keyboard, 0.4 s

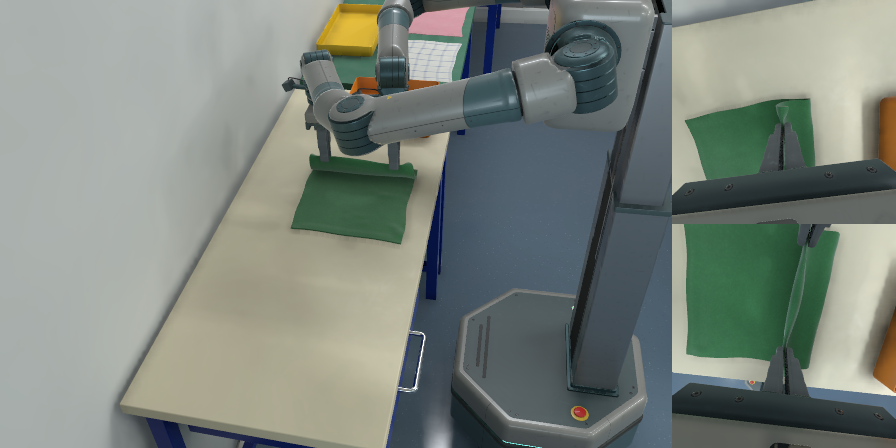R 83 1025 1445, 1 100 1, 25 -1 97, 4. L -94 1026 1498, 0 100 1, 25 -1 97, 4. Base. Camera 1949, -4 64 76, 100 6 0

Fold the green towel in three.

R> a4 f30 s16 x4 L> a5 f30 s17 x4
